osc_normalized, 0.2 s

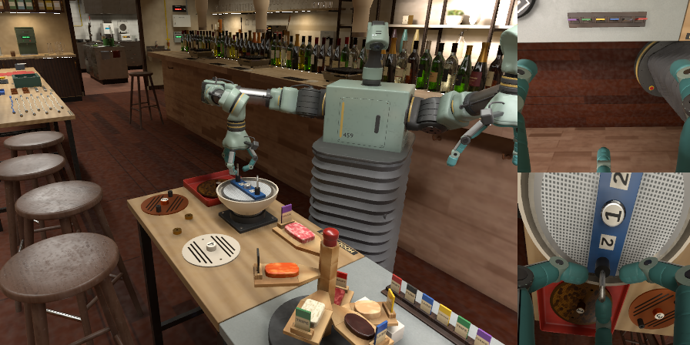R 348 -354 934, 0 0 -100, 65 -76 0, 36, tips 0 -26 132, 23 13 133, -23 13 133. L 527 363 1141, 0 0 -100, 0 -100 0, 142, tips 0 82 147, 71 -41 147, -71 -41 147. Base. Camera 1375 259 1411, -82 -43 -37, -46 89 0

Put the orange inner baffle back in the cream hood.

[0.004, -0.010, 0.185, 0.001, -0.001, -0.015, 0.48, 0.000, 0.000, 0.000, 0.000, 0.000, 0.000, 0.000, 0.000, 0.000, 0.000, 0.000, 0.000, 0.000, 0.000, 0.000, -1.00, 0.000, 0.000, 0.000, 0.000, 0.000, 0.000, 0.000, 0.000, 0.000, 0.000, 0.000, 0.000]
